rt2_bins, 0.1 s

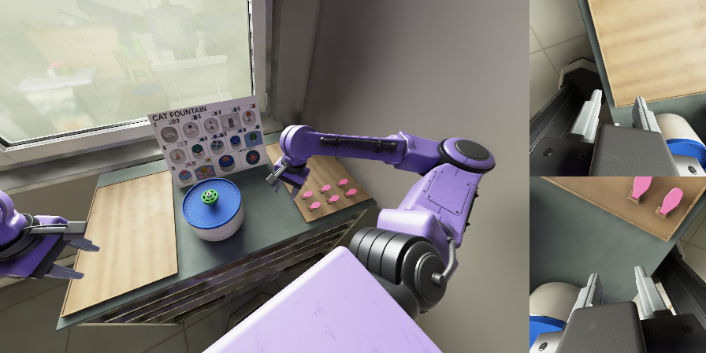R 363 -284 125, 1 7 -100, -91 -42 -4, 47. L 420 239 197, 0 0 -100, 83 -55 0, 44. Base. Head -32 50. Camera 115 -42 612, 54 -34 -77, -54 -84 0

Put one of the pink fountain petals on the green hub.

0 119 110 119 130 129 108 131 128 128 128 128 128 128 135 128 128 128 128 128
